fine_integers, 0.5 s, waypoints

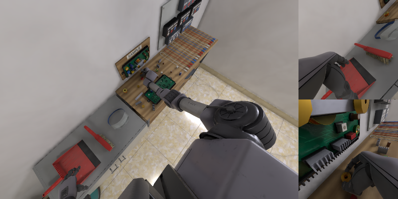R 650 -440 833, 56 32 -77, 35 -93 -13, 13, tips 14 27 124, 22 66 125, 5 44 70, -11 40 62, -27 38 56. L 345 373 974, 6 7 -100, -98 17 -5, 96, tips 15 12 123, 26 -105 124, 5 -106 125, -16 -106 122, -40 -102 103. Base. Camera 197 -42 1666, 24 -27 -93, -75 -66 0
64967,-43975,83329,-27123,-4241,-9299,1294,1447,2703,12394,2219,6619,12504,500,4376,6953,-1143,4050,6172,-2710,3755,5609,34495,37271,97448,-19718,23313,235,9600,1504,1199,12308,2592,-10543,12443,500,-10620,12530,-1612,-10636,12167,-3972,-10203,10318,0,0,0

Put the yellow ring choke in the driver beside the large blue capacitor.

62926,-43447,85694,-26387,-6151,-8890,18,1689,4256,12001,2124,5184,12050,500,4380,6376,-1149,4151,5626,-2718,3875,5212,34483,37279,97450,-19718,23314,237,9600,1500,1196,12309,2592,-10541,12444,500,-10618,12530,-1612,-10636,12167,-3972,-10202,10319,0,3,0
